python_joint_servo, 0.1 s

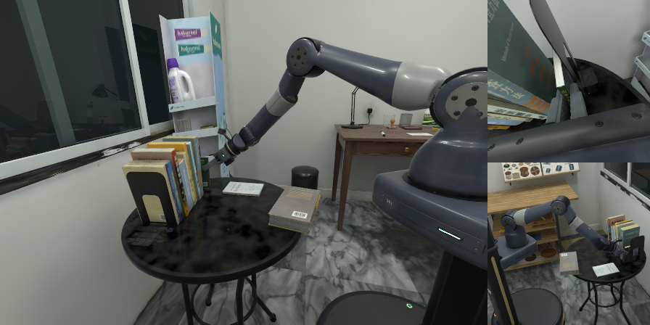R joints 60 77 54 -92 -32 74, 525 -565 95, 77 -28 -57, -41 -91 -10, 8. Torso joints 501. Base. Camera 589 306 390, -24 -92 -31, -96 26 -4
arm.servo_j([1.043, 1.340, 0.950, -1.600, -0.551, 1.286])
arm.gripper.move(0.008)
torso.move(0.501)
base.move(0.000, 0.000, 0.000)

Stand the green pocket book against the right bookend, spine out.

arm.servo_j([1.043, 1.353, 0.944, -1.587, -0.552, 1.271])
arm.gripper.move(0.000)
